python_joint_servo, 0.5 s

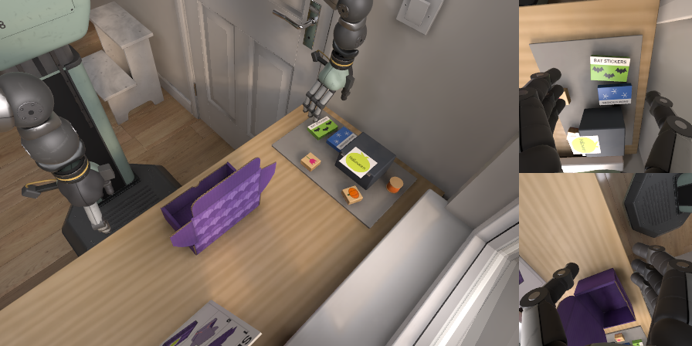R joints 106 26 -113 116 -69 6 19, 446 -97 952, -1 0 -100, -94 35 1, 71, tips 0 -46 145, 23 43 146, 0 43 147, -23 43 147. L joints 97 61 -116 66 -74 11 -3, 540 561 908, -1 0 -100, 15 99 0, 113, tips 0 66 145, 23 -65 147, 0 -64 147, -23 -64 147. Torso joints 766. Base. Camera 904 -109 1608, -38 41 -83, 69 72 5
right.servo_j([1.847, 0.450, -1.974, 2.023, -1.208, 0.111, 0.326])
right.gripper.move(0.071)
right.move_thumb(0.000, -0.046, 0.145)
right.move_index(0.023, 0.043, 0.146)
right.move_middle(0.000, 0.043, 0.147)
right.move_ring(-0.023, 0.043, 0.147)
left.servo_j([1.695, 1.061, -2.016, 1.146, -1.289, 0.189, -0.055])
left.gripper.move(0.113)
left.move_thumb(0.000, 0.066, 0.145)
left.move_index(0.023, -0.065, 0.147)
left.move_middle(0.000, -0.064, 0.147)
left.move_ring(-0.023, -0.064, 0.147)
torso.move(0.766)
base.move(0.000, 0.000, 0.000)

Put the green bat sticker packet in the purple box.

right.servo_j([1.847, 0.449, -1.974, 2.022, -1.208, 0.112, 0.325])
right.gripper.move(0.073)
right.move_thumb(0.000, -0.047, 0.145)
right.move_index(0.023, 0.045, 0.147)
right.move_middle(0.000, 0.045, 0.147)
right.move_ring(-0.023, 0.044, 0.147)
left.servo_j([1.668, 1.057, -2.021, 1.107, -1.265, 0.202, -0.075])
left.gripper.move(0.106)
left.move_thumb(0.000, 0.063, 0.145)
left.move_index(0.023, -0.063, 0.147)
left.move_middle(0.000, -0.062, 0.147)
left.move_ring(-0.023, -0.062, 0.147)
